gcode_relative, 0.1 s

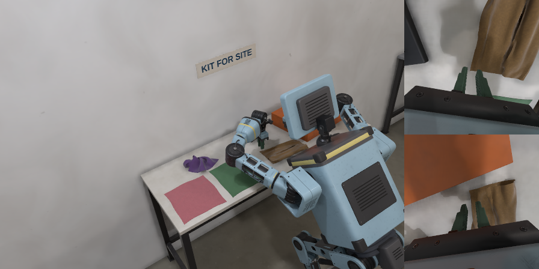R 510 -119 47, 0 -7 -100, -100 4 0, 19. L 548 89 45, 0 -4 -100, -99 15 -1, 20. Base. Camera -668 1016 1213, 75 -34 -56, -49 -86 -13

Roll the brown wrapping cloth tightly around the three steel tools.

T2 G91 G1 X0.2 Y-1.1 Z-7.7
